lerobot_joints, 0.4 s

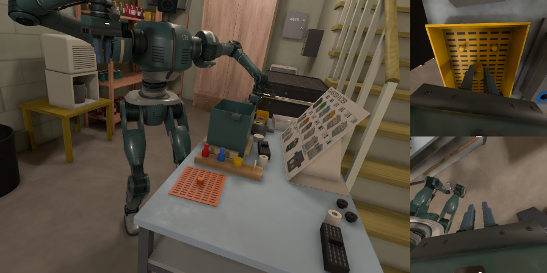R joints 134 72 -106 120 -65 106 20, 335 -315 316, 0 0 -100, 49 -87 0, 18. L joints 83 125 -111 120 -101 65 29, 160 530 33, 0 0 -100, 53 -85 0, 21. Torso joints 342. Base. Camera 1189 -431 433, -78 49 -39, 48 87 13
{"right_j1.pos": 134.2, "right_j2.pos": 72.4, "right_j3.pos": -105.7, "right_j4.pos": 119.6, "right_j5.pos": -65.3, "right_j6.pos": 106.5, "right_j7.pos": 19.7, "right_grip.pos": 16, "left_j1.pos": 83.4, "left_j2.pos": 124.6, "left_j3.pos": -110.7, "left_j4.pos": 119.9, "left_j5.pos": -100.5, "left_j6.pos": 65.4, "left_j7.pos": 29.1, "left_grip.pos": 19, "t1.pos": 341.7, "forward.pos": 0.0, "left.pos": 0.0, "turn_left.pos": 0.0}

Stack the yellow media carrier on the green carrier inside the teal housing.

{"right_j1.pos": 134.1, "right_j2.pos": 72.5, "right_j3.pos": -105.7, "right_j4.pos": 119.7, "right_j5.pos": -65.4, "right_j6.pos": 106.4, "right_j7.pos": 19.7, "right_grip.pos": 16, "left_j1.pos": 82.6, "left_j2.pos": 127.7, "left_j3.pos": -100.8, "left_j4.pos": 123.1, "left_j5.pos": -95.6, "left_j6.pos": 73.4, "left_j7.pos": 27.8, "left_grip.pos": 12, "t1.pos": 342.6, "forward.pos": 0.0, "left.pos": 0.1, "turn_left.pos": 0.0}
